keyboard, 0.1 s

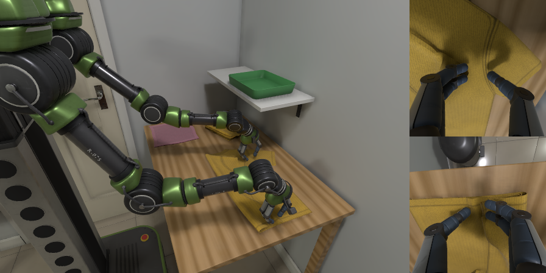R 231 653 506, 5 100 2, -93 5 -36, 25, tips 0 -22 145, 12 21 147, -12 21 147. L 206 647 859, 11 99 4, 94 -12 32, 34, tips 0 26 146, 12 -26 147, -12 -25 147. Base. Camera 1457, -2 52 85, 100 3 0

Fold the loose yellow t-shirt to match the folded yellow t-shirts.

R> a1 x9 thumb 0 1 0 index 0 -1 0 middle 0 -1 0
